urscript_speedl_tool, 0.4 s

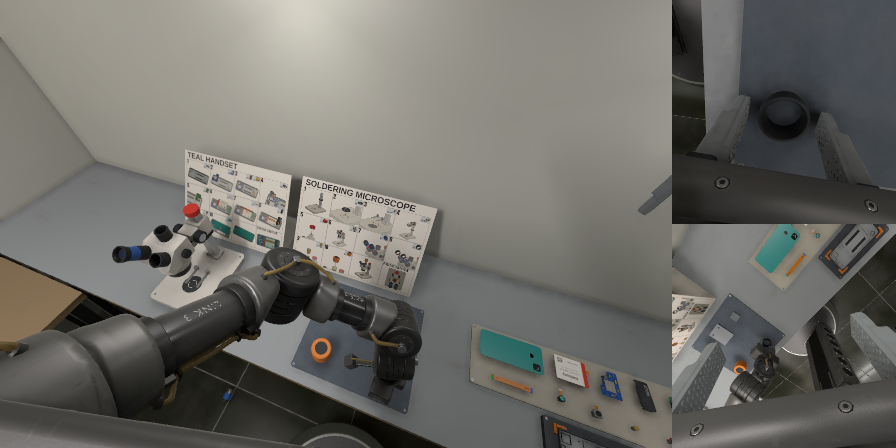R 447 256 211, 0 100 0, 55 0 -84, 110. L 115 803 168, 0 100 0, 40 0 92, 58. Base. Head 7 48. Camera 1627, 0 75 66, 100 0 0

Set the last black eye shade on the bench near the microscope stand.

speedl(in_tool([0.000, 0.000, 0.000, 0.00, 0.00, 0.00]), a=5) # right
rq_move(0) # right
speedl(in_tool([0.002, 0.000, 0.002, 0.00, 0.00, 0.00]), a=5) # left
rq_move(212) # left
set_base([0.000, 0.000, 0.000])
set_head([0.00, 0.00])
